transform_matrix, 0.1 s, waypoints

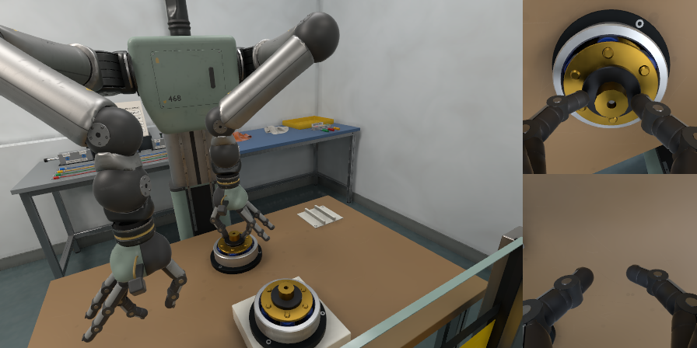R 563 -184 116, 0 0 -100, 4 -100 0, 29, tips 0 -24 145, 23 100 131, 0 23 146, -23 102 129. L 352 25 81, 1 0 -100, -55 -84 0, 38, tips 0 29 145, 23 -96 135, 0 -27 146, -23 -102 130. Base. Camera 981 -124 494, -87 33 -36, 38 92 -6
right matrix: 0.999 0.037 0.004 0.563 0.037 -0.999 0.003 -0.184 0.004 -0.002 -1.000 0.116; gripper: 0.029; thumb: 0.000 -0.024 0.145; index: 0.023 0.100 0.131; middle: 0.000 0.023 0.146; ring: -0.023 0.102 0.129
left matrix: 0.836 -0.549 0.005 0.352 -0.549 -0.836 -0.002 0.025 0.005 -0.001 -1.000 0.081; gripper: 0.038; thumb: 0.000 0.029 0.145; index: 0.023 -0.096 0.135; middle: 0.000 -0.027 0.146; ring: -0.023 -0.102 0.130
base: 0.000 0.000 0.000

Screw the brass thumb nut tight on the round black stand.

right matrix: 0.999 0.051 0.006 0.562 0.050 -0.999 0.005 -0.186 0.006 -0.004 -1.000 0.116; index: 0.023 0.102 0.129; ring: -0.023 0.102 0.130
left matrix: 0.988 0.156 0.007 0.351 0.156 -0.988 -0.002 0.023 0.006 0.003 -1.000 0.080; gripper: 0.037; thumb: 0.000 0.028 0.145; index: 0.023 -0.101 0.130; middle: 0.000 -0.027 0.147; ring: -0.023 -0.102 0.129
base: 0.001 0.000 0.001
